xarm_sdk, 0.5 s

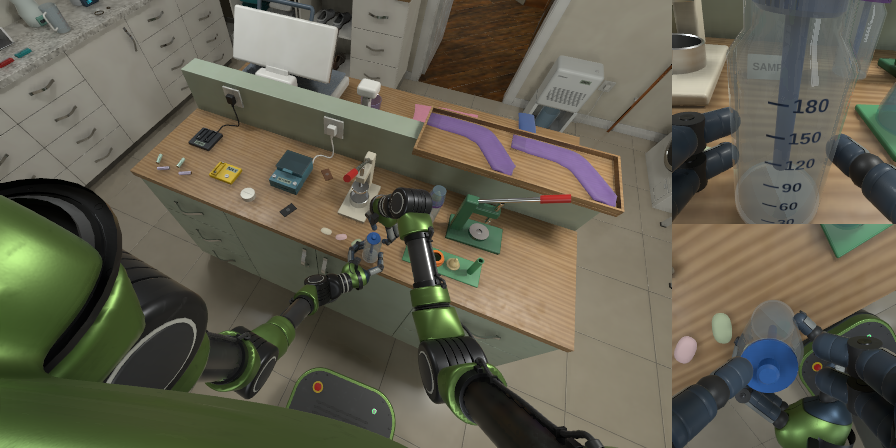R 576 59 163, 3 -5 -100, -47 -88 3, 36, tips 0 -27 145, 12 25 146, -12 26 147. L 565 76 48, 97 -18 -19, -18 -98 0, 50, tips 0 34 145, 12 -34 146, -12 -34 146. Base. Camera 99 26 948, 49 19 -85, 35 -94 0
right.set_servo_cartesian([576.3, 59.0, 163.4, 178.4, -2.6, -28.3])
right.set_gripper_position(241)
right.move_thumb(0.0, -27.3, 145.4)
right.move_index(11.5, 25.1, 146.2)
right.move_middle(-11.5, 25.8, 146.7)
left.set_servo_cartesian([565.2, 75.5, 47.6, 178.8, -79.0, -9.1])
left.set_gripper_position(340)
left.move_thumb(0.0, 33.7, 144.6)
left.move_index(11.5, -33.6, 146.1)
left.move_middle(-11.5, -34.1, 146.2)
base.move(0.0, 0.0, 0.0)

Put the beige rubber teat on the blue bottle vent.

right.set_servo_cartesian([594.9, -56.2, 141.4, 179.1, -14.3, -43.1])
right.set_gripper_position(282)
right.move_thumb(0.0, -30.7, 145.6)
right.move_index(11.5, 29.1, 146.1)
right.move_middle(-11.5, 28.6, 146.6)
left.set_servo_cartesian([564.9, 75.2, 47.6, 179.1, -79.0, -9.5])
left.set_gripper_position(239)
left.move_thumb(0.0, -0.3, 131.6)
left.move_index(11.5, -4.6, 137.1)
left.move_middle(-11.5, -4.1, 137.2)
base.move(0.0, -0.1, 0.0)
